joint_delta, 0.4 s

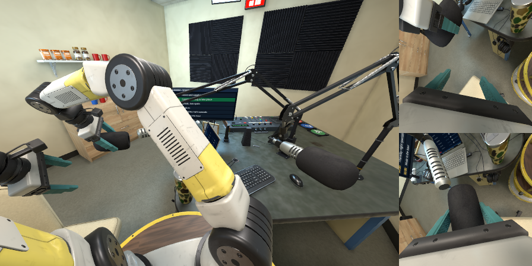R joints -47 43 10 70 -43 83 -25, 560 226 340, 38 -35 -86, -92 -7 -38, 77. L joints 28 -18 -18 141 41 36 29, 392 331 315, 62 -15 -77, -76 -35 -55, 84. Camera -48 -21 661, 86 -22 -46, -25 -97 0

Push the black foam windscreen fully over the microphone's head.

R509537493465444475406498 L500500500500499501500500
